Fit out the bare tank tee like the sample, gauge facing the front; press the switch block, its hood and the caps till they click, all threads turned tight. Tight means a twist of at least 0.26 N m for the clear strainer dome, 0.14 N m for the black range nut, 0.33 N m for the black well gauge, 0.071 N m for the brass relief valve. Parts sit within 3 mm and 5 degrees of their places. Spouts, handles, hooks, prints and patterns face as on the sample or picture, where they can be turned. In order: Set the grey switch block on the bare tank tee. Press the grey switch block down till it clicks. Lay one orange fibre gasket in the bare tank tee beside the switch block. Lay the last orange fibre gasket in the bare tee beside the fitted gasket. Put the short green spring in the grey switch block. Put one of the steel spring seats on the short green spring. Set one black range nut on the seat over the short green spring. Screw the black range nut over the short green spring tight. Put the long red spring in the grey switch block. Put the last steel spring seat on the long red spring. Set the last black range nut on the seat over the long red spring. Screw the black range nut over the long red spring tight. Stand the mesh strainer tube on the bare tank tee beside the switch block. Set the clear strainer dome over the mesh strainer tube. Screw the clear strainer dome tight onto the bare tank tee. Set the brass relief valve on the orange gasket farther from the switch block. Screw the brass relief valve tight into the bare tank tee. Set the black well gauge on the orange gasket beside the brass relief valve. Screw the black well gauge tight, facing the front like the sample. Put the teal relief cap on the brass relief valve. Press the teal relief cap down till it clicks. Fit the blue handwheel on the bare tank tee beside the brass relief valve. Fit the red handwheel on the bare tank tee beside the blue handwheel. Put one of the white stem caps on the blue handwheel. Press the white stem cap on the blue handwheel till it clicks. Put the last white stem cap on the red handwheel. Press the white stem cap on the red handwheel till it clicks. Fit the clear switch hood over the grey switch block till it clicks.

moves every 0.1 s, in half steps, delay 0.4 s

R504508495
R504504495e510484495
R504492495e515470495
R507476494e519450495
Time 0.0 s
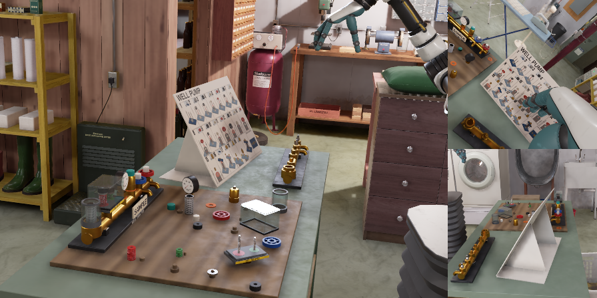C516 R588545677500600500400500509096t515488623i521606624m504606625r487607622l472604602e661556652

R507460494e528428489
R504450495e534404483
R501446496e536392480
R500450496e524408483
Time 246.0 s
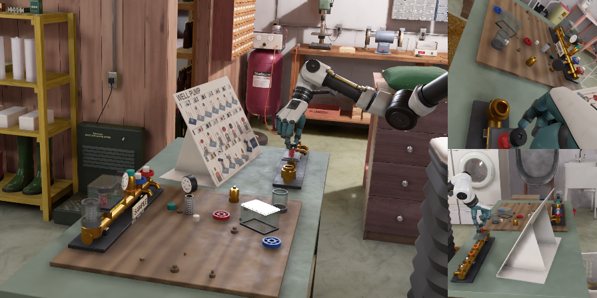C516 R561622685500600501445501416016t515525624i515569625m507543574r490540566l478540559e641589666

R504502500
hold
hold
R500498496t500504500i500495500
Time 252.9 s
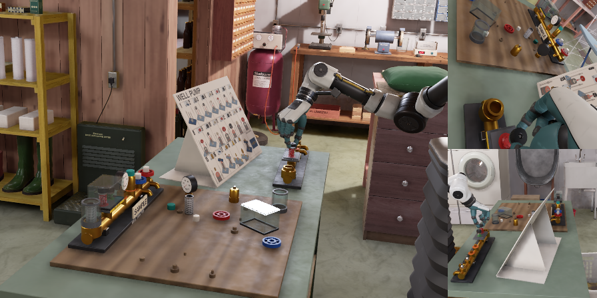C516 R562622685501600500416501445005t513533623i516562625m506544571r490540563l479539557e648591667

R501500498502606501500m500500497r500501497l500501498
R501500498502606501500
R501500498502606501500t507536482m500500497l500501498
R503500499501606498500
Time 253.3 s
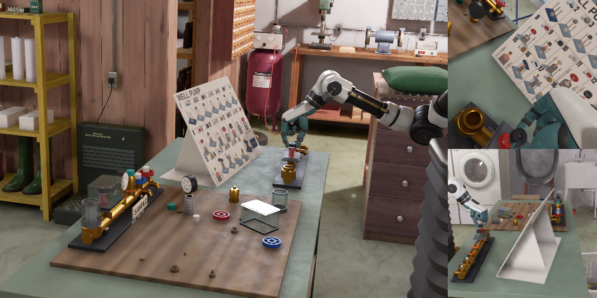C516 R562622685501600499401501515005t514533624i515562625m506544568r490540560l479540554e658599663

R503500499501606498500m500501498r499501499l500501499
R501500498501606498500
R501500498501604498500
R501500498501606498500r500502499
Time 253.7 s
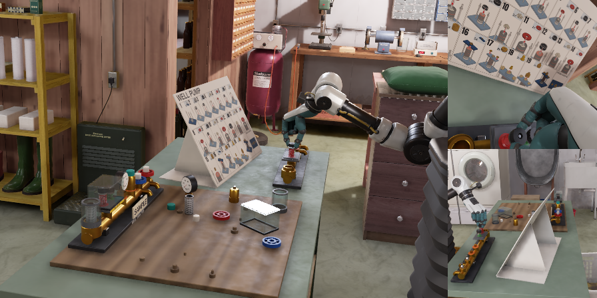C516 R562622685499600499437500577005t515533624i515562625m507544564r490541557l478541552e649609644

R503500499501600498500
R503500499503568499500
hold
R503500499500506500500
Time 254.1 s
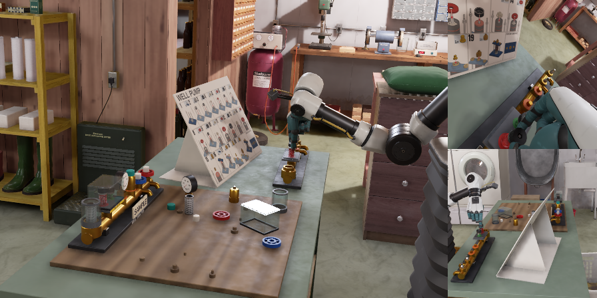C516 R562622685500600499505501600006t515533624i515562625m507545563r490542556l478542551e632606632

hold
hold
Rt503522492i504478491
R503500499502498501500t500502500i500498500
